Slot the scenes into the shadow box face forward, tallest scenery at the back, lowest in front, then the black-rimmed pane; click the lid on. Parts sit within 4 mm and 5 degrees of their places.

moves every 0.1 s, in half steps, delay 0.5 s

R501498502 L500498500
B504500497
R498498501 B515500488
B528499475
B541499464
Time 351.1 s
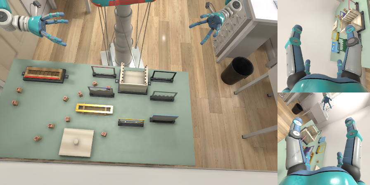C567 R432653383598518499504472404126t500427623i572500623m500572623r428500623e357618448 L594660400422510438447544573126t500573623i573500623m500427623r427500623e643637503

R499500494 L497500492 B551499457
R500498500 B556498450
B559497448
B558496454
B552495461
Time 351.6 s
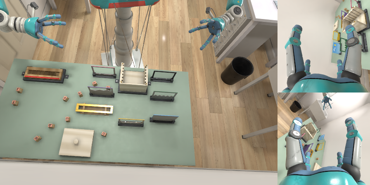C567 R427653375598518493499472404126t500427623i572500623m500572623r428500623e356618444 L590660384419510442451544576126t500573623i573500623m500427623r427500623e645637483

B542494472
B530493491
R501496506 L503496508 B517492509
L504494510
R503494508
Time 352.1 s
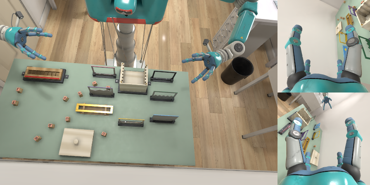C567 R410653361595518474479472406126t500427623i572500623m500572623r428500623e354618443 L571661336409510460468543584126t500573623i573500623m500427623r427500623e645637423

hold
hold
hold
L501498502
hold
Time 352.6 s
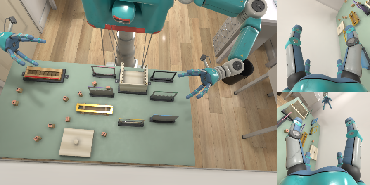C567 R408653355594518472477472407126t500427623i572500623m500572623r428500623e354618437 L569660327408510462469543585126t500573623i573500623m500427623r427500623e644637412

hold
hold
B500500500
Li502500499r498500499
Li508500496r492500496
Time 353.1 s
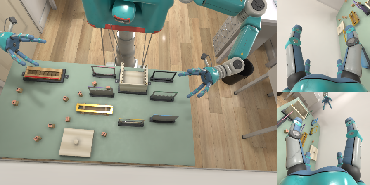C567 R408653354594518472477472407126t500427623i572500623m500572623r428500623e354618437 L568660327408510461469543585126t500573623i573500623m500427623r427500623e644637412

Li514500492r486500492
Li519500488r481500488
Li514500491r486500491
Li511500492r489500492
Li505500496r495500496
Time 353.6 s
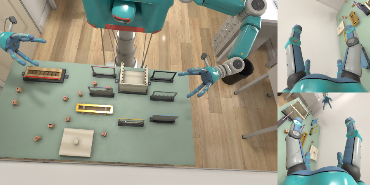C567 R408653354594518472477472407126t500427623i572500623m500572623r428500623e354618437 L568660327408510461469543585126t500573623i575500622m500427623r425500622e644637412

Li503500497r497500497
hold
Ri502500499r498500499
Ri509500496r491500496 Li501500500r499500500
Ri512500494r488500494
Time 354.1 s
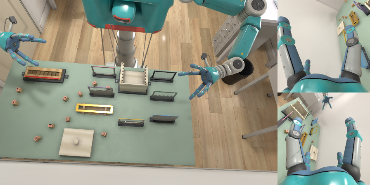C567 R408653354594518472477472407126t500427623i572500623m500572623r428500623e354618437 L568660327408510461469543585126t500573623i594500610m500427623r406500610e644637412

Ri519500488r481500488
Ri515500490r485500490
Ri511500492r489500492
Ri506500495r494500495
hold
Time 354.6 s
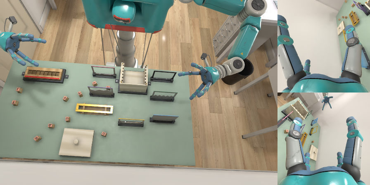C567 R408653354594518472477472407126t500427623i579500620m500572623r421500620e354618437 L568660327408510461469543585126t500573623i597500608m500427623r403500608e644637412

Rt500501500m500499500 Lt500499500m500501500
R503500501499502498500t500509500m500491500 L500500500500496500500t500491500m500509500
R506504501499506498500t500512500m500488500 L503502498497492499500t500488500m500512500
R512506500498514497500t500511500m500489500 L506506494495484496500t500489500m500511500
R517510501497518495500t500508499m500490499 L506512491494476494500t500492500m500511500
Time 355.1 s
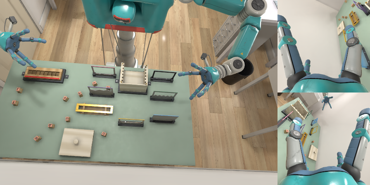C567 R408653354594518472477472407126t500427623i595500610m500572623r405500610e354618437 L568660327408510461469543585126t500573623i596500609m500427623r404500609e644637412

R522516501496524498500t500506500m500489500 L507514489495472491500t500494500m500511500
R527520498497528499500t500505500m500489500 L508516486496470486500t500495500m500511500
R529520498498530501500t500506500m500488500 L508518486497470480500t500495500m500511500
R531522497501530506500t500507500m500489500 L508520486499472479500t500494500m500511500
R531524497503528512500t500508500m500489500 L508520486501476476500t500493500m500511500
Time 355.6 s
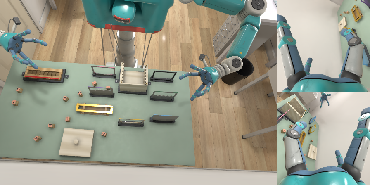C567 R410655354592515463469471410104t500441623i596500609m500559624r404500609e354618439 L569662325414511451461547579104t500559624i596500609m500441623r404500609e645637415

R534526498505524516500t500508500m500488500 L507520484504480472500t500492500m500512500
R531528497507520519500t500508500m500488500 L505518485507484472500t500492500m500512500
R528524497507514519500t500507500m500487500 L506514487508488474500t500492500m500513500
R527520498507510519500t500511500m500487500 L507512489509492476500t500489500m500513500
R525520499510504520500t500512500m500487500 L506514491511494477500t500488500m500513500
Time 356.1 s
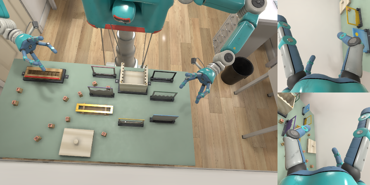C567 R417661352580517442448469420080t500450623i596500609m500544623r404500609e354616443 L572668321430522432451555568082t500551624i596500609m500456624r404500609e645637417

R522520498510500520500t500512500m500487500 L506514491511496477500t500487499m500513499e480454472
R520516495509500518500t500513500m500493500 L505514490512500478500t500487499e481462474
R521516496509498518500t500513500m500493499 L505514490515502479500t500487500
R520516497510494520500t500513500 L504514491515504479500t500488500m500505500
R518516498511494517500t500503498m500493497 L504512491516506481500t500495500m500502500e465446465
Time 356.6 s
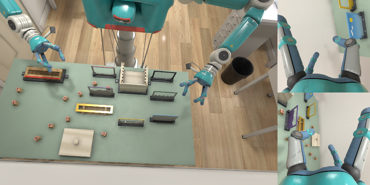C567 R425668351566534433443465426049t500463623i596500609m500526624r404500609e354617441 L574673317447542426457562566050t500537624i596500609m500474624r404500609e642624410

R515514498508494514500t500500499m500499500 L503512493515506486500t500494497i499500501m500513495r501500501
R513512499507494512500t500504499m500496499 L506506494513504490500t500496500i500500499m500501500r500500499
R509508499509494511500t500512496i497500503m500488494r503500503 L509504495512504488500t500493497i499500501m500508496r501500501
R509508499508492509500t500518491i495500504m500478485r505500504 L507504493512504488500t500501501i501500499m500496502r499500499e476480480
R514514496510490513500t500500502i501500500m500504502r499500500e510494466 L505512492520508490500t500500501m500496502e499520484
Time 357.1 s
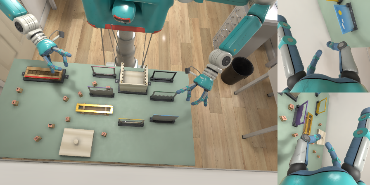C567 R430675350559553439452462421017t500483623i596500609m500514623r404500609e354617432 L576679314457562435472559575018t500517623i596500609m500486623r404500609e634608400

R518518496517486516500t500495503i499500500m500505504r501500500 L504518488527514490500
R519520493518482515500t500495504i503500497m500511506r497500497 L507520489529518494500
R518522496520480513500m500506503 L504518491529518498500
R515522498521480511500t500499501 L502516492530518503500
R515520498523480507500 L504518491530518507500
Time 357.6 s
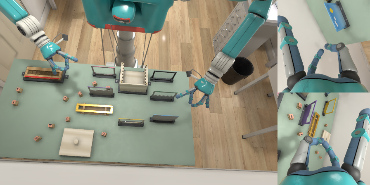C567 R433679350557564448462465414000t500492619i593500611m500503617r407500611e356617425 L577682312461574446482551584011t500514622i595500610m500490622r405500610e627602394

R514522496524482504500 L506520491529518513500
R512520497523482502500 L505518492528516515500
R509518499519484500500 L501516494525514518500e478554464
R507516500515488498500 L501514497520512518500e482560471
R507518500512494497500 L503516498516506514500e485550479
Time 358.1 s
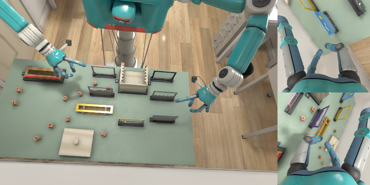C567 R438686349556578473482480404012t500487623i595500609m500512623r405500609e360618411 L578688310454586476497525597012t500513623i595500610m500487623r405500610e625613385

R504518500509500499500 L503516498511502510500e487536487
R503514501506502499500 L500514500508500505500e491528489
R501508502 L501512502504500500500
R501504502 L501506502
R499502503500500500500 L501504502
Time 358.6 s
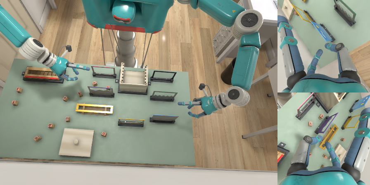C567 R441691349559581493494495400012t500487623i596500609m500513623r404500609e364623403 L579692308440580500506505600012t500513623i595500610m500487623r405500610e621625377

R499500503e500502500 Le501510502
hold
hold
hold
hold
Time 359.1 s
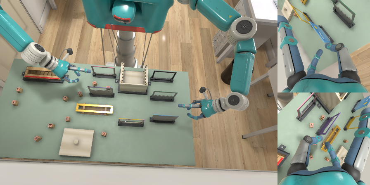C567 R441694348559580496494499400012t500487623i596500609m500513623r404500609e365625401 L579696308438579504507500600012t500513623i595500610m500487623r405500610e618631375

hold
hold
R499496503 L499494503
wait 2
R501496502
hold
L496498500
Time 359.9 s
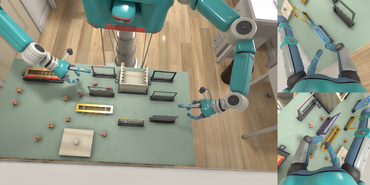C567 R441695348559580496494500400012t500487623i596500609m500513623r404500609e365625401 L579696308438579504507500600012t500513623i595500610m500487623r405500610e619633375

L481504500e496512498
L464514499502498499500e491518494
L450528498
L443536495500498500500
L446546496
L461550498500498500500
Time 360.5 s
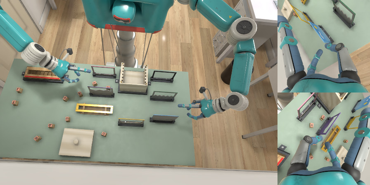C567 R441694349559580496494500400012t500487623i596500609m500513623r404500609e365625401 L579696308438579504507500600012t500513623i595500610m500487623r405500610e619632375

L478542499
L491528501
L498516501
L501510502
hold
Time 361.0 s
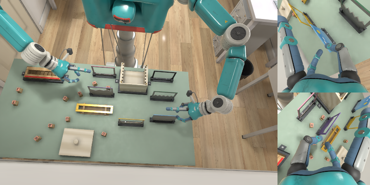C567 R441694349559580496494500400012t500487623i596500609m500513623r404500609e365625401 L565707307439579504505499600012t500513623i595500610m500487623r405500610e613640371

L499500503
hold
L501498502
hold
hold
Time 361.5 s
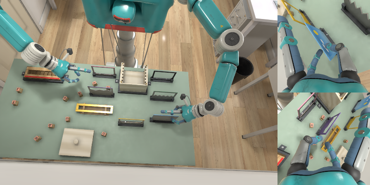C567 R441694349559580496494500400012t500487623i596500609m500513623r404500609e365625401 L563713306439579503504499600012t500513623i595500610m500487623r405500610e611644370

L500498500t500495500m500505500
L500500500
L501500502498500501500t500495500m500505500
Lt500495500m500506500
L501496502t500495500m500506500
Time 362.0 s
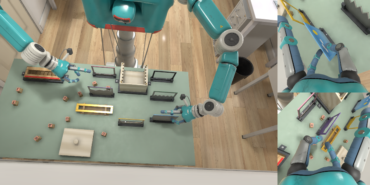C567 R441694349559580496494500400012t500487623i596500609m500513623r404500609e365625401 L563714306439579503504499600012t500513623i595500610m500487623r405500610e611644370

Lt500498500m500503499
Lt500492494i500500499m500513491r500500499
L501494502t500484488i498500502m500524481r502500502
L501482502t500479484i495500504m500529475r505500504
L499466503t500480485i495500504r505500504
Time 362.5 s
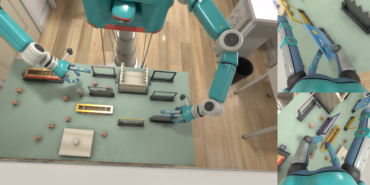C567 R441694349559580496494500400012t500487623i596500609m500513623r404500609e365625401 L563714306438579503505500600002t500507623i595500610m500492624r405500610e611645370

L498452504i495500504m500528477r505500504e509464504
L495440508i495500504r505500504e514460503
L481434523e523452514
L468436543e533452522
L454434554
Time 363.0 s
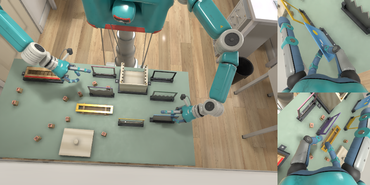C567 R441694349559580496494500400012t500487623i596500609m500513623r404500609e365625401 L563713306438579503504500600000t500505622i592500612m500495622r408500612e611644370

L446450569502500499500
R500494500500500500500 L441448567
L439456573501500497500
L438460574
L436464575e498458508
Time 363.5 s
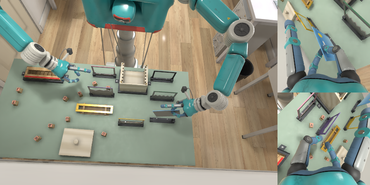C567 R441695349559580496494500400012t500487623i596500609m500513623r404500609e365625401 L558696312438579502504500600000t500505622i586500617m500495622r414500617e618630375

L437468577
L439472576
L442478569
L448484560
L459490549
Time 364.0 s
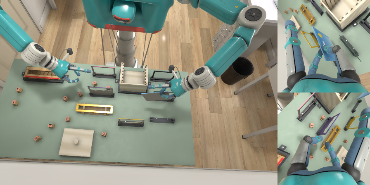C567 R441694349559580496494500400012t500487623i596500609m500513623r404500609e365625401 L543685329440580502504500600000t500505622i585500617m500495622r415500617e621621379

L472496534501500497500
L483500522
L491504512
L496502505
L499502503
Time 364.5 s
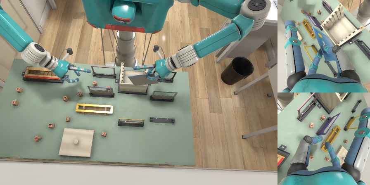C567 R441694349559580496494500400012t500487623i596500609m500513623r404500609e365625401 L526679347440580502504500600000t500505622i585500617m500495622r415500617e618612379

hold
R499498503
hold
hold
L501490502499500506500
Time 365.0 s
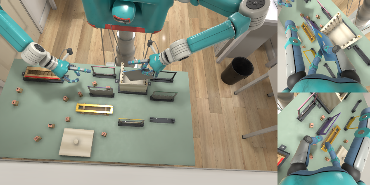C567 R441694349559580496494500400012t500487623i596500609m500513623r404500609e365625401 L522679353441580503504500600000t500505622i585500617m500495622r415500617e616610377

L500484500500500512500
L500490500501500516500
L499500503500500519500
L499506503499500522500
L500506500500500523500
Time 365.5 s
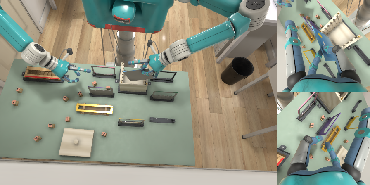C567 R441694349559580496494500400012t500487623i596500609m500513623r404500609e365625401 L522680353440580503504500600000t500505622i585500617m500495622r415500617e616610378

L500508500500500523500e520540509
L501508502499500522500e518540510
L499508503500500519500t500480485m500527478
L499508503501500513500
L500506500501500509500
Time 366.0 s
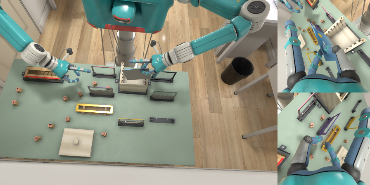C567 R441694349559580496494500400012t500487623i596500609m500513623r404500609e365625401 L521679353427569502504501600000t500505622i585500617m500495622r415500617e622619380

L500502500
L499502503499500503500
L499502503
hold
hold
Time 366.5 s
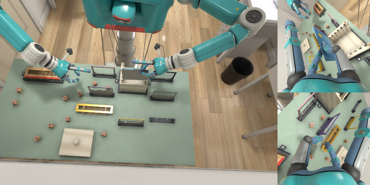C567 R441694349559580496494500400012t500487623i596500609m500513623r404500609e365625401 L521681353417556503504501600000t500505622i585500617m500495622r415500617e626628382

hold
L498498501500502500500
L497500502
L497506502
L499512503501500497500
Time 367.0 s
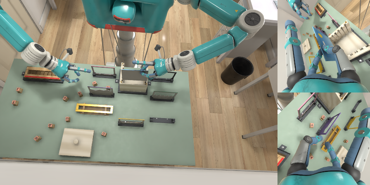C567 R441694349559580496494500400012t500487623i596500609m500513623r404500609e365625401 L521682353416554502504501600000t500505622i585500617m500495622r415500617e627630382

L501512502
L498508501
L497506502
L495506503
L497508502499500503500
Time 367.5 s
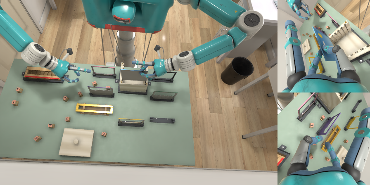C567 R441694349559580496494500400012t500487623i596500609m500513623r404500609e365625401 L521684353416554503505501600000t500505622i585500617m500495622r415500617e626631382

L500510500
L504510500499500503500
L506508501500500504500
hold
hold
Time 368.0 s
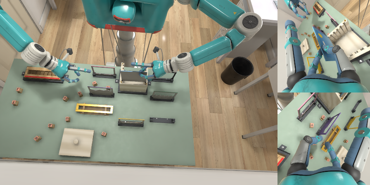C567 R441694349559580496494500400012t500487623i596500609m500513623r404500609e365625401 L520686353417555503505501600000t500505622i585500617m500495622r415500617e625632381

hold
L502500503497500492500
R503498501 L504504502497500483500
R515502498 L501504502498500478500
R530510491 L499502503499500475500
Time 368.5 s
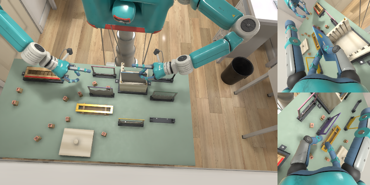C567 R441694349559580496494500400012t500487623i596500609m500513623r404500609e365625401 L521689353415553503505501600000t500505622i585500617m500495622r415500617e626636382

R549520484 L499500503500500474500
R561532481500498500500 L498502501499500475500e463440478
R559544482 L500512500498500485500
R551550483 L503522501
R534546491 L504538502
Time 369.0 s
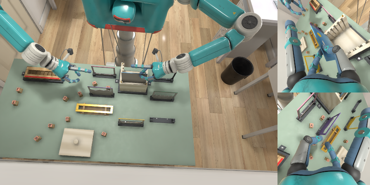C567 R443695348559580496494500400012t500487623i596500609m500513623r404500609e366626398 L521691353422563503505502600000t500505622i585500617m500495622r415500617e622626378

R517536497500500500500e519516481 L501546502
R503522501e507508493 L501546502
R500510500 L501542502
R501506502 L501530502
L501518502
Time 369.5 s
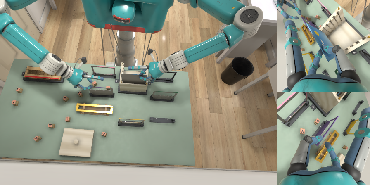C567 R456705343559580497495500400012t500487623i596500609m500513623r404500609e375633388 L521694353432573502505502600000t500505622i585500617m500495622r415500617e616620375

R499500503 L501508502
hold
hold
hold
R499494503t500505500i501500500m500495500r499500500 Lt500489493m500515491
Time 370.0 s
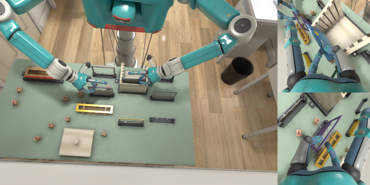C567 R459712343560580497495500400012t500487623i596500609m500513623r404500609e377636385 L521706353431573502505502600000t500505622i585500617m500495622r415500617e615627372

R498492504 L499494503t500499500m500501500
R498492501t500505500m500495500 L500490504t500502500m500499500
Rt500505500m500494500 L500486504t500503499m500498499
Rt500505500m500494500 L504478502t500503499m500497499
Rt500504497m500493496 L512470500t500505500i503500498m500495499r497500498e515482512
Rt500512492i497500502m500481487r503500502 L534470493t500504501i506500496m500495500r494500496e529490524
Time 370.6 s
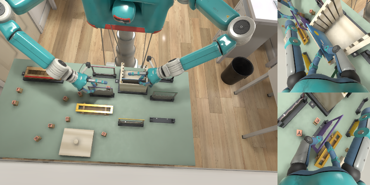C567 R458711343559580497495500400006t500490623i597500608m500510624r403500608e377636386 L521707353432573502505502600000t500505623i585500617m500494623r415500617e614628372

R499496503t500519485i495500504m500472476r505500504 L557478486t500503501i508500494r492500494
R499482503t500521484i495500504m500472475r505500504 L579488479502498496500i507500495m500498501r493500495
R501464502i495500504m500472476r505500504 L593492475502498492500i506500495r494500495
R501450502t500520485i495500504r505500504 L599498474501500490500t500501500i503500497r497500497
R499440503i495500504r505500504 L599504474500500488500i503500497r497500497e529496536
